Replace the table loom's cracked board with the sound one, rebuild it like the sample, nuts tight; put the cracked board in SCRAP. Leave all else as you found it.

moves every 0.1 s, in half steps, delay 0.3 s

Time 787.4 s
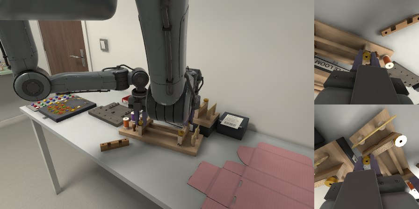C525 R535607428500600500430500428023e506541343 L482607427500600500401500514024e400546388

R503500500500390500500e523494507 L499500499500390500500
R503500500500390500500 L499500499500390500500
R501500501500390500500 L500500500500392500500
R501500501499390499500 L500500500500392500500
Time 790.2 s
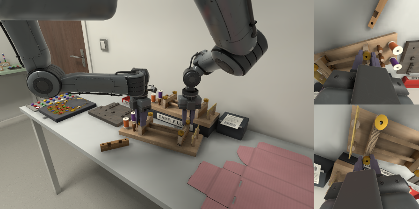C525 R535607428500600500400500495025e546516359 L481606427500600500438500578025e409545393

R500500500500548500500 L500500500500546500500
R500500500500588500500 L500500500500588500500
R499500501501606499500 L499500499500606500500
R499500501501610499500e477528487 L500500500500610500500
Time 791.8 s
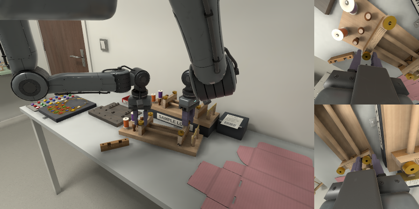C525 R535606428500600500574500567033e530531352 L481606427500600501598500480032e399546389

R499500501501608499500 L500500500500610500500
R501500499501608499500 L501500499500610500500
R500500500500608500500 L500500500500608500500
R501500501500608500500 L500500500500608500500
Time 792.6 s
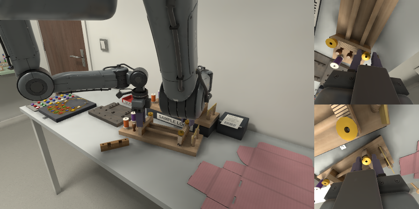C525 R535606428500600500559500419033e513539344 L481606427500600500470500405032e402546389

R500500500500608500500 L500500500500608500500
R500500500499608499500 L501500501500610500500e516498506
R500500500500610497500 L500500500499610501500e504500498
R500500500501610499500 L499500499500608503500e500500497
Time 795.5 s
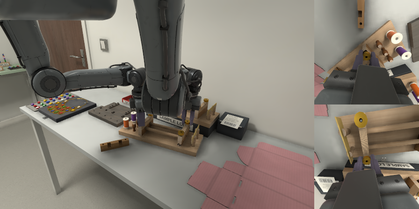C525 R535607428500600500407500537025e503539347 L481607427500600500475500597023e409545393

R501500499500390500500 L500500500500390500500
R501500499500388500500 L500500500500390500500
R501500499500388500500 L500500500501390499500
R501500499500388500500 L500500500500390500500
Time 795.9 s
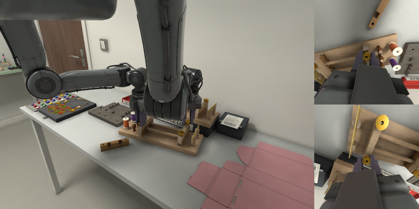C525 R535607428500600500401500483025e505540345 L481606426500600500428500569023e406546391

R501500499500388500500 L500500500500390500500
R503500497500390500500 L500500500500392500500
R503500497500390500500e523498502 L500500500500392500500
R503500497500388500500 L500500500500390500500
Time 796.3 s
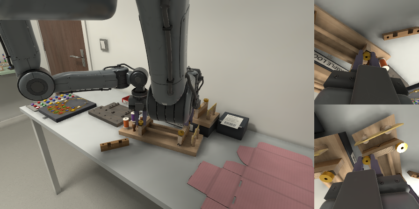C525 R535606428500600500447500415025e507541343 L481606426500600500400500492023e402546389

R503500497500388500500 L500500500500390500500
R503500497501390499500 L500500500500392500500
R503500497501390499500 L500500500500392500500
R503500497499388499500 L500500500500390500500
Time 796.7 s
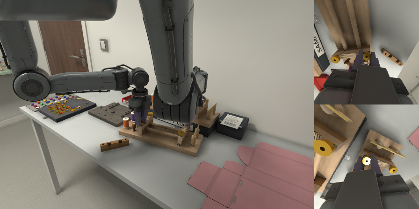C525 R535606428500600500527500404025e510540343 L481606427500600500439500421023e400546388

R503500497499388499500 L500500500500390500500
R504500498499388499500e543478521 L500500500500392500500
R504500498499388499500 L500500500500392500500
R504500498499390499500 L500500500500390500500
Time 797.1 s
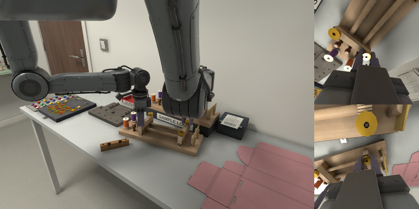C525 R535606428500600500590500456025e516538346 L481606427500600500518500402023e399546389

R503500500499390499500 L500500500500390500500
R503500500500388500500 L500500500500392500500e520500513
R503500500501388499500 L500500500500392500500
R503500500501390499500 L500500500500390500500
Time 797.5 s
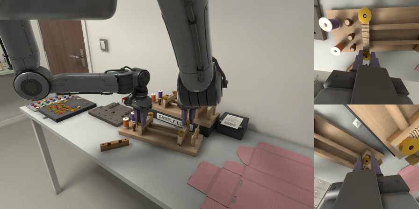C525 R535606428500600500593500537025e525534350 L481606427500600500585500448023e401546390

R503500500499390499500 L500500500500390500500
R503500500500388497500 L500500500500392500500
R503500500501388499500 L500500500500392500500e511498502
R503500500500390500500 L500500500500390500500e501500499
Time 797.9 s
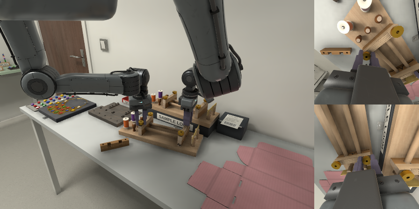C525 R535606428500600500535500594025e534528353 L481606427500600500596500528023e406546393

R503500500500390500500 L500500500500390500500e500500500
R503500500500388500500 L500500500500392500500e500500500
R503500500500388500500 L500500500500392500500e499502499
R503500500501390499500 L500500500500390500500e499502499
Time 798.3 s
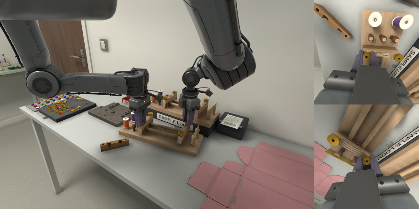C525 R535606428500600500453500589025e541522355 L481606427500600500543500590023e409545394

R503500500501398499510 L500500500500398500510e500500500
R503500500500434500508 L500500500500436500500
L501500501500478500500
hold
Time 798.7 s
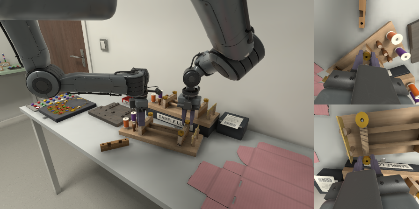C525 R535606428500600500403500525025e545517358 L481606426500600500463500593023e408545394

hold
hold
R499500499500506500500 L499500499500508500500
R499500499500546500500 L500500500500546500500
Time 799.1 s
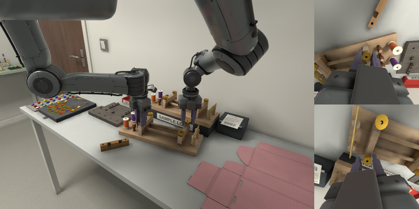C525 R535606428500600500400500496035e546515359 L481606427500600500438500578033e409545394

R500500500500588500500 L500500500500588500500
R500500500500606500500 L499500499500606500500
R500500500500610500500e478528488 L499500499500610500500
R500500500499610499500 L500500500499610499500
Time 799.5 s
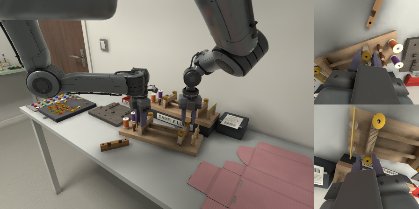C525 R535606428500600500401500511033e546516358 L482606427500600500450500587033e408545393

R499502499499610499500 L500500500499608499500
R499500501501608499500 L501500501501608499500
R500500500501608499500 L500500500501608499500
R500500500500610500500 L499500499500608500500
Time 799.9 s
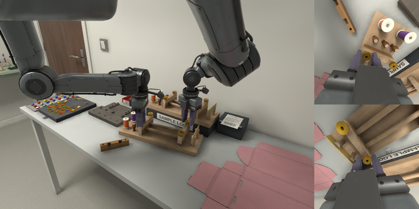C525 R535606428500600500441500580033e542522356 L481606426500600500531500595033e403546392

R500500500500610500500e465526488 L500500500500610500500
R500500500500610500500 L501500501500610500500
R499502499500610500500 L500500500500608500500
R500500500501608499500 L500500500500608500500
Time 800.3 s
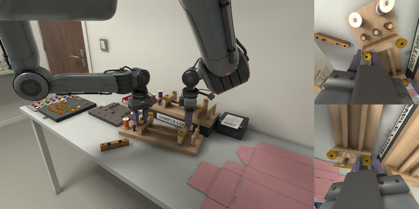C525 R535606428500600500520500598033e536526354 L481606426500600500591500541033e400546390

R500500500501608499500 L500500500500608500500
R500500500500608500500 L500500500499608501500
R500500500500608500500 L500500500499610501500
R500500500500610500500 L501500499500610500500
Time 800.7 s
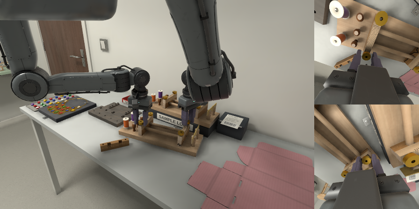C525 R535606428500600500586500551033e528532351 L481606427500600501592500460033e399546389

R500500500500610500500 L501500499500608500500
R500500500501608499500 L500500500500608500500
R500500500501608499500 L501498501500608500500
R499500501500608500500 L500500500500608500500
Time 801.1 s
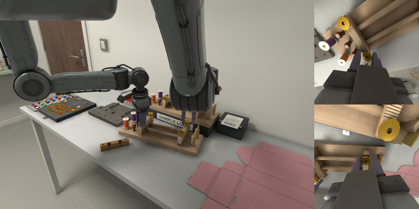C525 R535606428500600500595500469033e518537347 L481606427500600500531500405033e400546388

R500500500500608500500 L500500500500610500500e526498510
R500500500500608497500 L500500500500610500500
R501500501500608497500 L501500501499608501500
R499500501501608499500 L500500500499608501500
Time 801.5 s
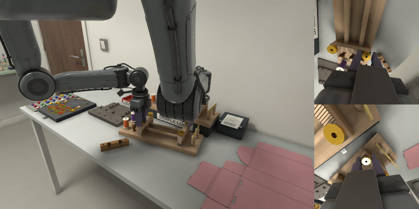C525 R535606428500600500541500409033e511540344 L481606427500600501451500413033e403546389

R500500500500608500500 L500500500500608500500e512498505
R500500500500608500500 L499500499500608500500e500500500
R500500500501608499500 L499500499500610500500e497500497
R500500500501608499500 L500500500500610500500e499500499
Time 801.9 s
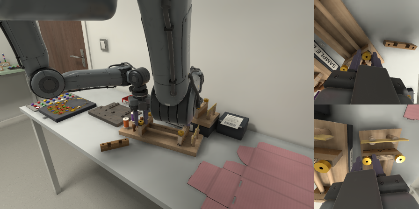C525 R535606428500600500460500409033e508541342 L482606427500600500402500479033e409545392

R501500501500608500500 L500500500500610500500e500500500
R501500501500610500500 L500500500500610500500e500500500
R500500500499602499500 L500500500500602500500e497500500
R499500499499562499500 L500500500500562500500
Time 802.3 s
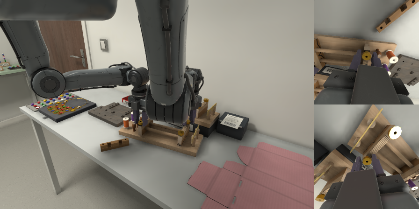C525 R535606428500600500405500468033e505541343 L481606427500600500419500558033e409545392

L500500500500522500500
R503500500500502500500
R501500499500500500467 L500500500500500500467
R500500500
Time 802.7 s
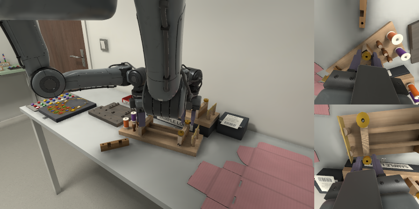C525 R535606428500600500407500536033e503539347 L481606427500600500474500596033e409545392

hold
hold
hold
hold
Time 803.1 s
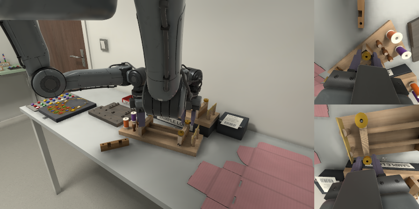C525 R535606428500600500407500537033e504540347 L481606427500600500476500597033e409545392

hold
hold
R503500500500454500500 L500500500500452500500
R501500499500406500500 L500500500500406500500
R501500499500390500500 L500500500500392500500
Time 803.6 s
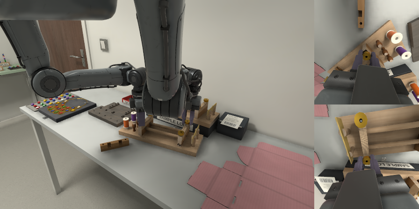C525 R535606428500600500407500537023e503539347 L481606427500600500476500597024e409545392

R501500499500390500500 L500500500500390500500
R501500499500388500500 L500500500500390500500
R501500499500388500500 L500500500500390500500
R501500499500388500500 L500500500500390500500
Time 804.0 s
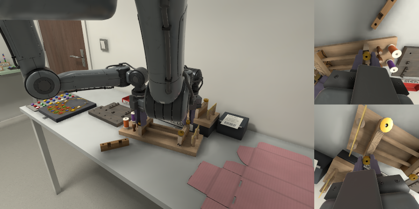C525 R535606428500600500404500473023e505540344 L481606427500600500421500562024e406546390

R501500499500388500500 L500500500500390500500
R501500499500388500500 L500500500500392500500
R501500499500390500500 L500500500500392500500
R501500499499390499500 L500500500500392500500
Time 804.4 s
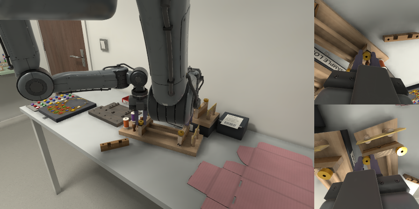C525 R535606428500600500456500410023e507541342 L481606427500600500402500482024e402546389

R501500499499388499500e526494510 L500500500500390500500
R501500499500388500500 L500500500500390500500
R501500499500388500500 L500500500500392500500
R501500499499388499500 L500500500500392500500
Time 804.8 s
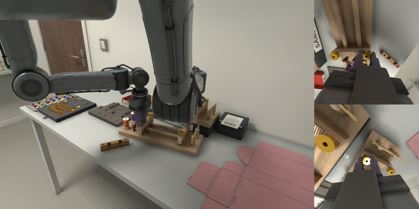C525 R535606428500600500537500407023e510540342 L481606427500600500447500415024e400546388

R501500499499388499500 L500500500500390500500
R501500499500388500500e543480521 L500500500500390500500
R503500500500388500500 L500500500500392500500
R503500500499390499500 L500500500500392500500
